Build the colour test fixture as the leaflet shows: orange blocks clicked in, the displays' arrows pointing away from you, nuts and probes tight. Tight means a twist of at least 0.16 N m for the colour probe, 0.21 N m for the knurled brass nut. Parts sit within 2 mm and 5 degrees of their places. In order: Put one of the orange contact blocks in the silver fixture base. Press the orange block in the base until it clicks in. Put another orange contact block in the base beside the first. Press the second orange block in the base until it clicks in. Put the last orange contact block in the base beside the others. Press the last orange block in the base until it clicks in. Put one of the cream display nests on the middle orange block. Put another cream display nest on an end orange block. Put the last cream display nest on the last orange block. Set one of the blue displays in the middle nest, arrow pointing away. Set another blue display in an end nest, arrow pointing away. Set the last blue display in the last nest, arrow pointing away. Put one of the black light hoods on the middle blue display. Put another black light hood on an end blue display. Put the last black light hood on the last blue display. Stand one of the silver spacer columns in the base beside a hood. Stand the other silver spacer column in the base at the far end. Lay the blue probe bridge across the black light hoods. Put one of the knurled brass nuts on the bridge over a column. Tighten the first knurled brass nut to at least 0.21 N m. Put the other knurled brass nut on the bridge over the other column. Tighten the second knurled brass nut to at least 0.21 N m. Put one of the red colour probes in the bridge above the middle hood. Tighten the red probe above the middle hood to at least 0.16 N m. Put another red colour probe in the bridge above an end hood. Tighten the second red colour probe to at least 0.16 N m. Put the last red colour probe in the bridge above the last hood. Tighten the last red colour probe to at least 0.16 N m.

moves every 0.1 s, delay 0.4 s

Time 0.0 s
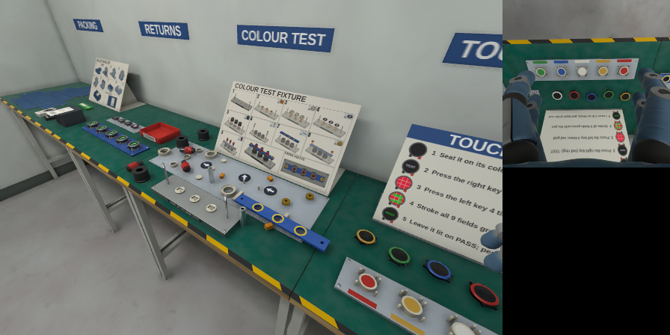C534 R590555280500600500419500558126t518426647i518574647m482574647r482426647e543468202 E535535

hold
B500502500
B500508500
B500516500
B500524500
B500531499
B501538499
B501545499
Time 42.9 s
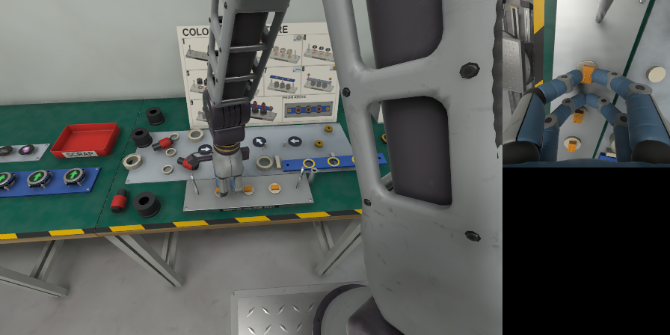C551 R487625338493600494471504596012t518488646i518516646m482506646r482493646e516480302 E496551

Rt500495500i500505500m500507500r500493500
Rm500510500r500491500
Rt500498500
Ri500500501m500506501
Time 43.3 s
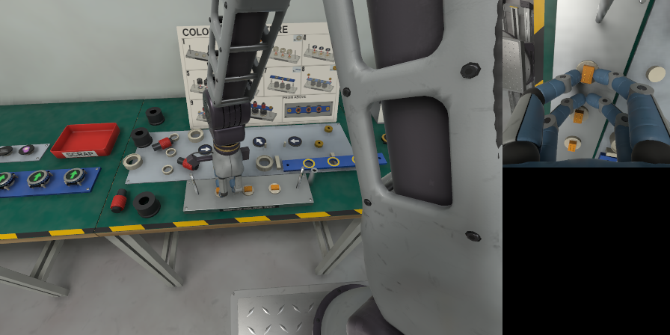C551 R487625338493600494471504596014t518487646i518517646m482507646r482492646e516480302 E496551

Ri500498501r500498501
hold
Ri500497500
hold
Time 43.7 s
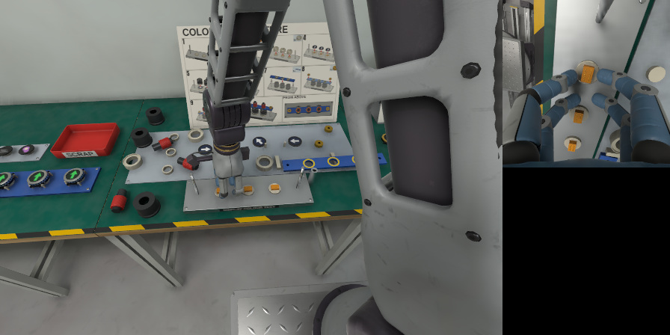C551 R487625338493600494471504596023t518482646i518521646m482516646r482483646e516480302 E496551

R500499500
R500494500
R501490499
R502491492
R503497487
R502503490
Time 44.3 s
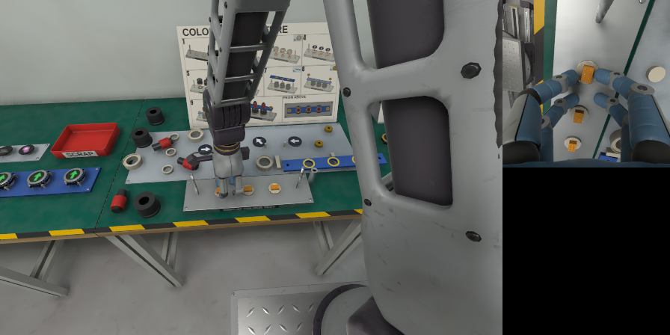C551 R487625338493600494471504596020t518482646i518518647m482518647r482482647e516479302 E496551

R501509496
R500509500
R501509500
R501508499
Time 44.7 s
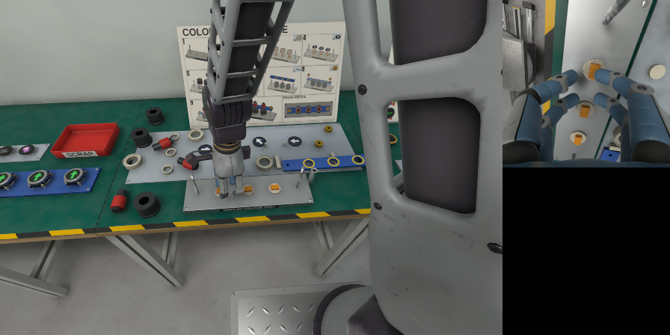C551 R488622335493600494471503596020t518482646i518518647m482518647r482482647e518477299 E496551

R501507498i500503503
Ri500504504
hold
R501505498i500505505
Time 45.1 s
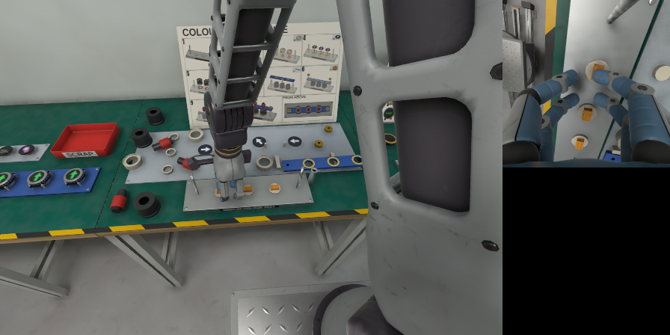C551 R488624335492600495472503596018t518482646i518516644m482518647r482482647e517478300 E496551

R501500497i500506505
R500492498t500498501i500509505m500502500r500498500
R498482500t500494501i500512503m500506500r500494500
R495471502500499499500t500491500i500510499m500509500r500491500
R489460504500497499500t500489500i500508498m500511500r500489500
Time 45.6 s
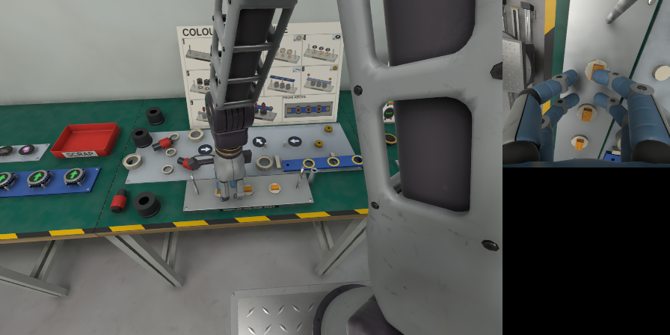C551 R488624335492600495472502596018t518482646i518516645m482518647r482482647e517478300 E496551

R481455507500495499500t500489500i500508498m500512500r500488500
R470458512501492499500t500492500
R460466516501489499500i500504499
R451481519501488499500
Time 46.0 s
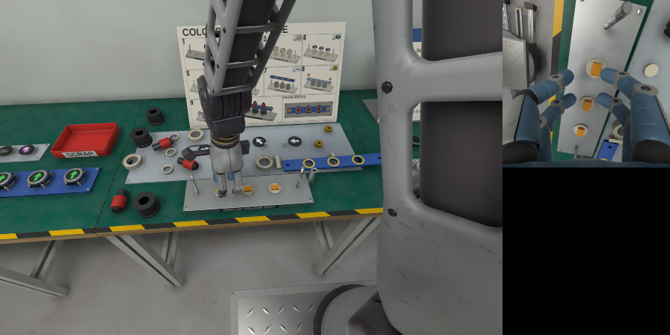C551 R486611335494600495470503595039t518474647i518529648m482526647r482474647e521473291 E496551

R447493521501487499500
R445499522501486499500
R445500522502486499500
R445501522502486500500
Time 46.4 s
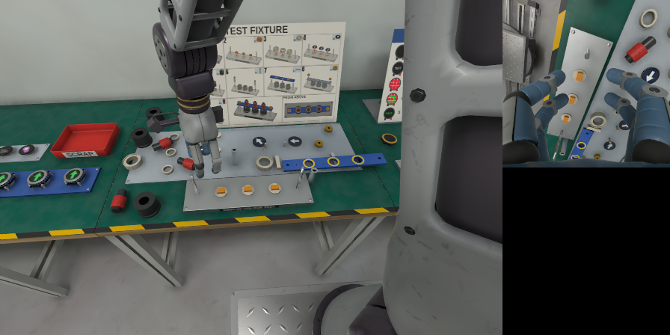C551 R472597341496600495458502591052t518466647i518534647m482534647r482466647e520471288 E496551

R445501522502486500500
R445503522502486500500
R446507521502486500500
R453520520502488500500
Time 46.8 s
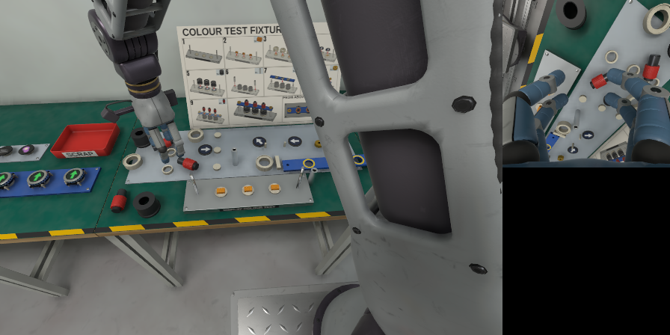C551 R449597351499600496440502580053t518466647i518535647m482534647r482466647e506480295 E496551

R460534516501490500500
R469542513501492500500
R477541509501494501500
R486531505501497501500
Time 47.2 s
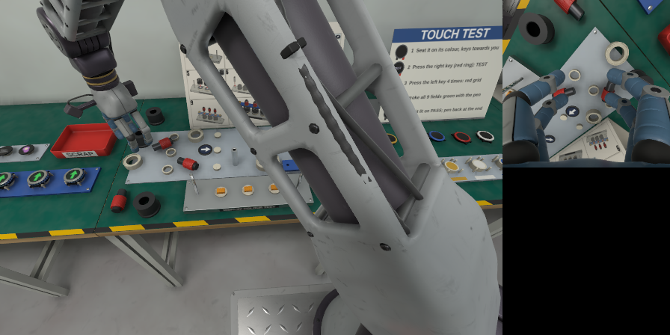C551 R423601362500600499423501564053t518466647i518535647m482534647r482466647e487498305 E496551

R492519503501498501500
R497508502
R499503501
R500500500
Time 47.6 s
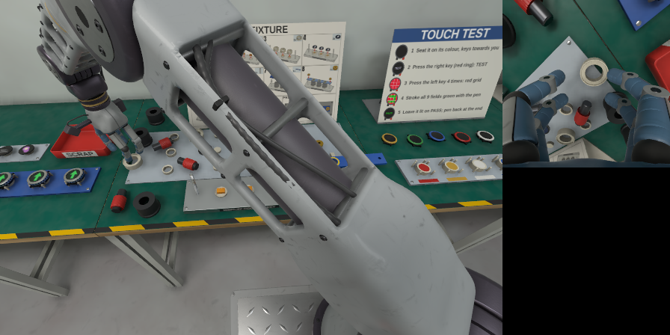C551 R413617366501600499418501557053t518466647i518535647m482534647r482466647e477514311 E496551

hold
R500501500
R500506502
R499511503
R499517504
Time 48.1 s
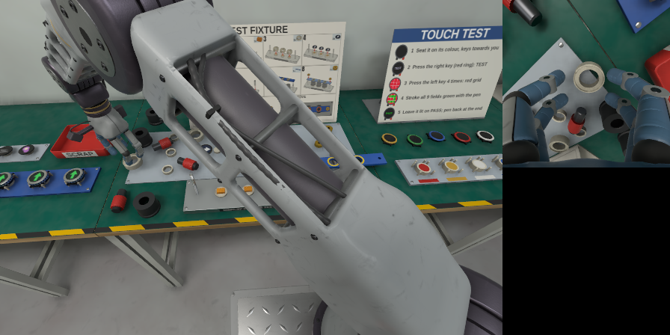C551 R411619367500600500417500556053t518466647i518535647m482534647r482466647e476515311 E496551

R499520504
R499518502
R499512500
R500506500
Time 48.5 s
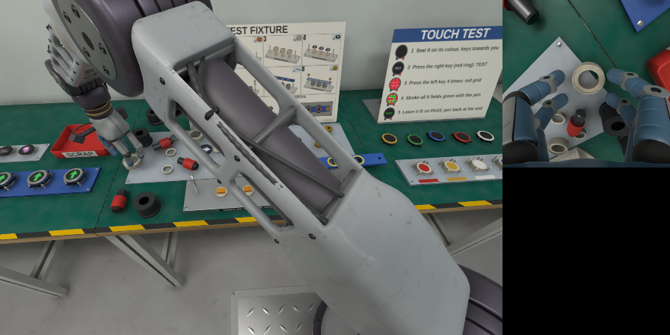C551 R411623367500600500417500556053t518466647i518535647m482534647r482466647e475518312 E496551

hold
hold
hold
Rt500504500i500497500m500496500r500504500
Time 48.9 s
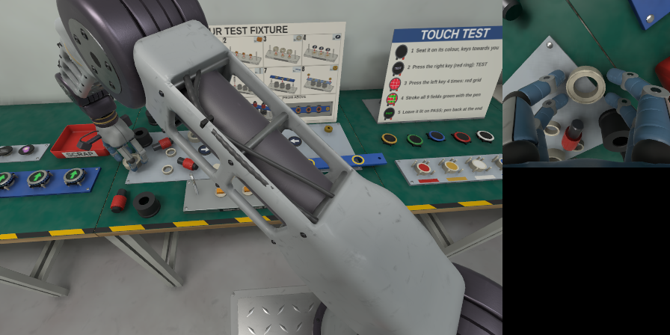C551 R411629368500600500417500556053t518466647i518535647m482534647r482466647e474522313 E496551

Rt500505500i500495500m500495500r500505500
Rt500505500m500495500r500505500
Rt500506500i500495500m500495500r500506500
Rt500506500i500495500m500495500r500506500
Rt500506500i500495500m500495500r500506500
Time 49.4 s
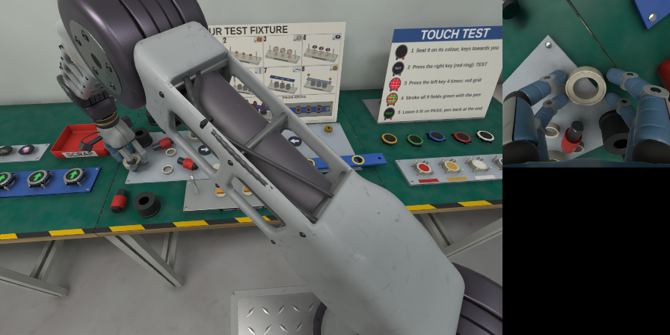C551 R411630368500600500417500556048t518469647i518533647m482532647r482468647e474522314 E496551

Rt500501500i500499500m500499500r500501500
Rt500506498i500492498m500491498r500508498
Rt500511496i500484495m500483495r500516495
Rt500515494i500478493m500478492r500521492
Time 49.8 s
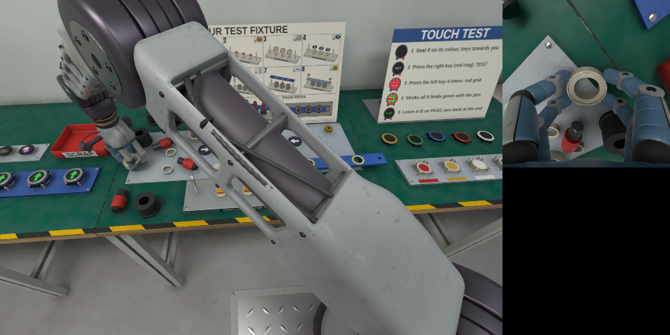C551 R411630368500600500417500556039t518474647i518529647m482528647r482473647e474522314 E496551

Rt500514495
Ri500480494m500479493r500520493
R500496500r500519494
R500490500
R502481499
R506472498500501500500
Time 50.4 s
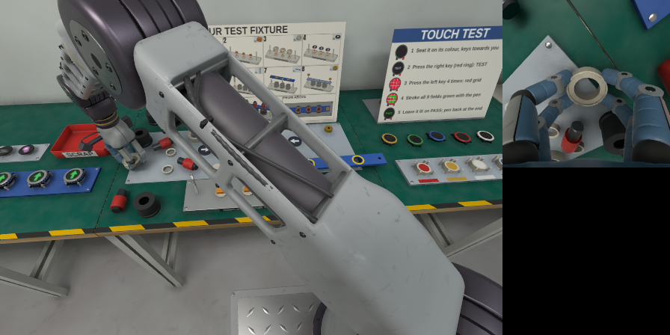C551 R411630368500600500417500556036t518476646i518527646m482526646r482475646e474522314 E496551

R515463495500502500500
R527460491500503500500
R539467488500505500500
R549481485500506499500
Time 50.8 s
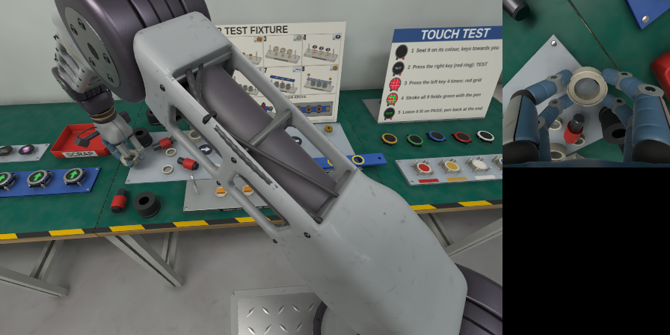C551 R412622368500600500417500556036t518476646i518527646m482526646r482475646e476517312 E496551

R554492484499507499500
R556497483499507500500
R557500483500507500500
R556500482500507499500
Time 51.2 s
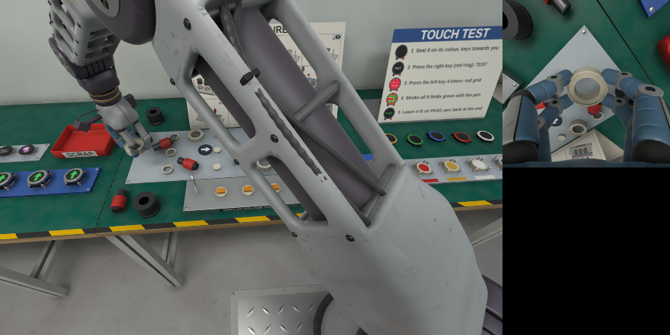C551 R425609364500600501421499561036t518476646i518527646m482526646r482475646e485503308 E496551

R556500482499507499500
R556500482499507499500
R556500483500507499500
R556500483500507499500
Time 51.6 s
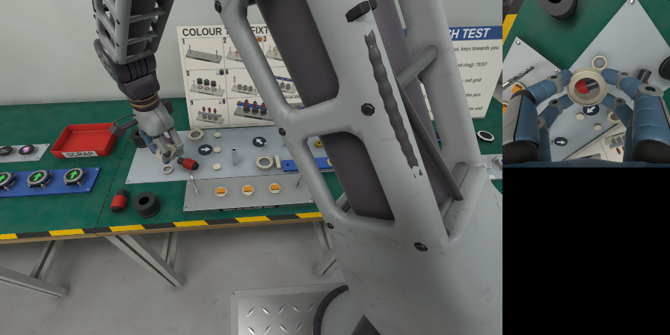C551 R450608356499600501428499569036t518476646i518527646m482526646r482475646e499487302 E496551

R557500483500506499500
R557501483500506500500
R550508484499506500500
R538518488499505499500
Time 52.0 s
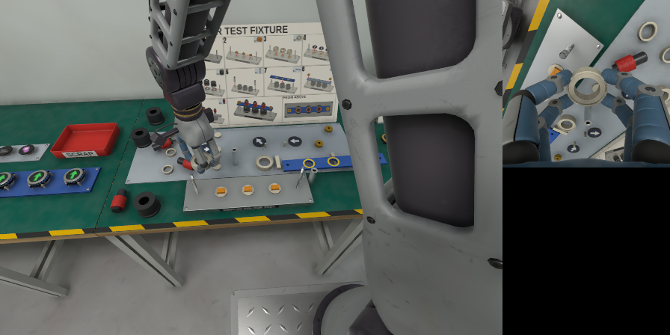C551 R474608348500600500435500576036t518476646i518527646m482526646r482475646e512478296 E496551

R524523493500503499500
R511520496
R502513499
R500506501
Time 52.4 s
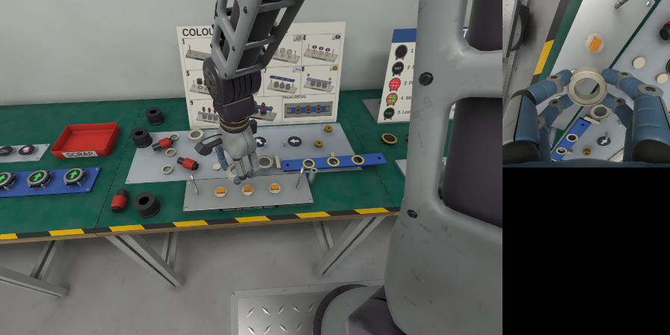C551 R497610340499600500443500582036t518476646i518527646m482526646r482475646e525471291 E496551

R500501500
hold
hold
R500505500
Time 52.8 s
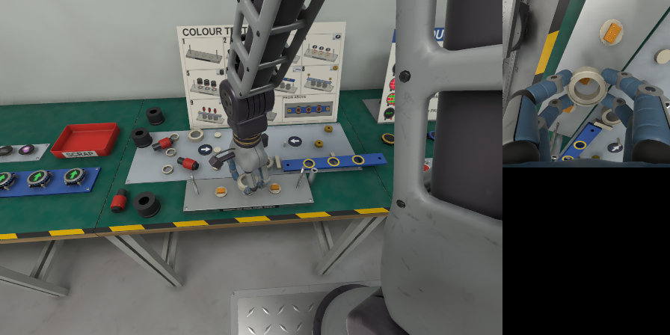C551 R501618339500600500444500583036t518476646i518527646m482526646r482475646e524474295 E496551

R500511500
R501515499
R501515499
R500513499
R500509500t500510498i501484496m501484496r501514496
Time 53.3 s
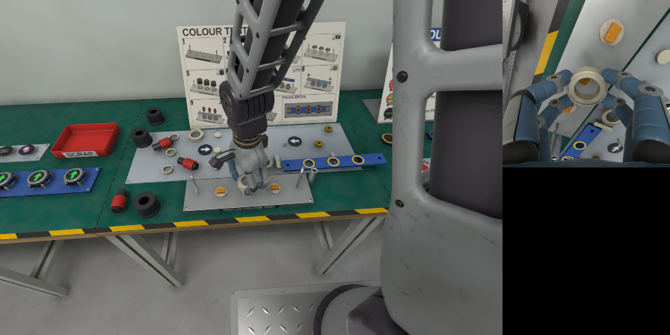C551 R501618339500600500444500583036t518476646i518527646m482526646r482475646e524474296 E496551

R500504500t500503499i500495499m500495499r500505499
Rt500499500i500501500m500501500r500499500
hold
Ri500501500
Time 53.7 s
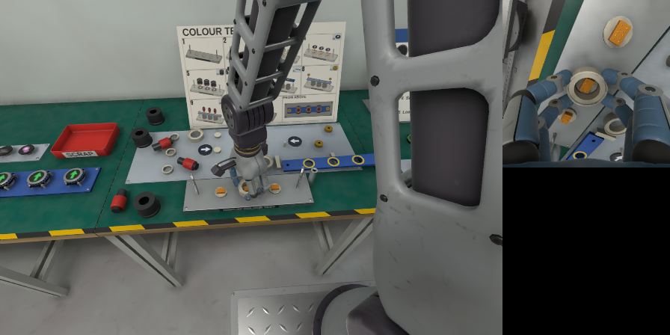C551 R501625338500600500444500583036t518476646i518527646m482526646r482475646e521477301 E496551

Rt500499500m500501500r500500499
Rt500497500i500503500m500502500r500498500
Rt500492500i500507500m500507500r500492500
Rt500492500i500508500m500507500r500491500
Rt500495500i500504500m500504500r500494500
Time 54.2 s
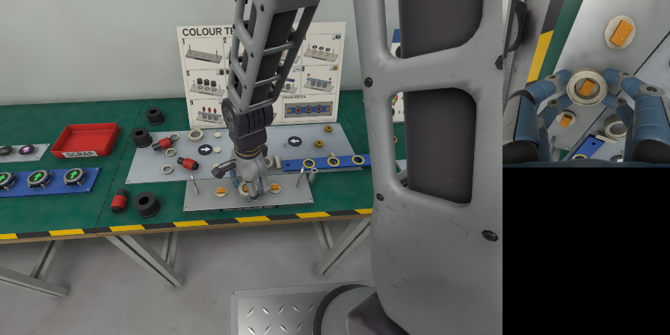C551 R501626338500600500444500583040t519474646i518529646m482528647r482473646e521478302 E496551

Ri500501500
Ri500499500
hold
hold
